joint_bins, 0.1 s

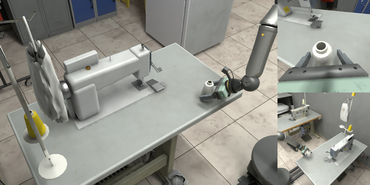R joints 68 53 41 124 -138 61 141, 463 -375 48, 36 -71 -60, -89 -45 0, 90. Torso joints 490. Base. Camera 1266 242 992, -39 -59 -70, -83 56 -1

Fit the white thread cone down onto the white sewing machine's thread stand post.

128 128 128 128 128 128 128 197 128 128 128 128
